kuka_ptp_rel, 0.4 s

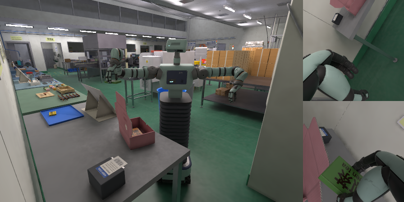R joints 54 80 -12 90 104 -109 74, 526 -458 365, 8 12 -99, 93 -38 3, 52, tips 12 11 104, 17 76 107, 4 75 105. L joints -13 92 19 116 121 -62 -18, 396 399 198, 13 11 -98, -64 76 0, 34, tips 13 -16 104, 18 -63 105, 3 -62 105. Torso joints 289. Base. Camera 1500 -122 545, -95 -8 -31, -8 100 -1

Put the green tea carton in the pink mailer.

R: PTP_REL {A1 -0.06, A2 0.05, A3 0.05, A4 0.04, A5 0.03, A6 0.02, A7 0.00}
R: GRIP(36.7)
L: PTP_REL {A1 -0.08, A2 -0.03, A3 0.10, A4 0.05, A5 -0.03, A6 -0.03, A7 0.04}
SET_base({forward 43.8, left 84.9, turn_left -1.16})
